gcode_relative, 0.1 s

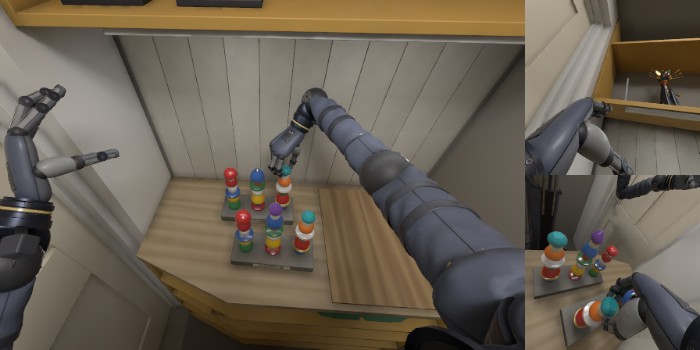R 620 -220 243, 0 -1 -100, -37 93 -1, 31, tips 14 24 124, 24 70 125, 6 69 124, -10 40 64, -21 39 57. L 518 183 553, 72 -69 -3, -41 -39 -82, 96, tips 15 12 123, 21 -106 124, 4 -106 125, -13 -107 122, -28 -104 102. Camera 128 -19 787, 66 -17 -73, -25 -97 0

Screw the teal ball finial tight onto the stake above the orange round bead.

T1 G91 G1 X-0.1 Y-0.2 Z-0.9 A-0.2 B0.0 C-8.9 S15.6
T1 M100 (thumb) 0.8 1.2 -0.1
T1 M100 (index) 0.1 -1.8 0.1
T1 M100 (ring) 0.0 -0.1 -1.3
T1 M100 (little) 0.5 0.6 -1.4
T2 G91 G1 X0.0 Y0.2 Z0.0
